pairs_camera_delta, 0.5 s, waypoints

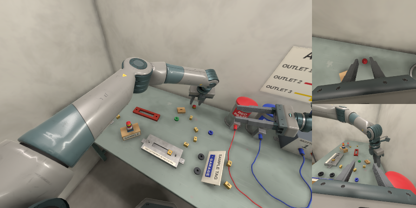R 374 42 531, -81 -12 57, 52 -60 61, 69. L 259 -8 778, 6 41 91, 99 12 -12, 43. Base. Head 8 44. Camera 1435, 0 -72 -70

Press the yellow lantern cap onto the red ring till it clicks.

R: position x=-1 y=-1 z=+0 | L: position x=+1 y=+11 z=+12 | base forward=+0 left=+0 turn_left=+0.0 | head pan=+0.1 tilt=-0.1
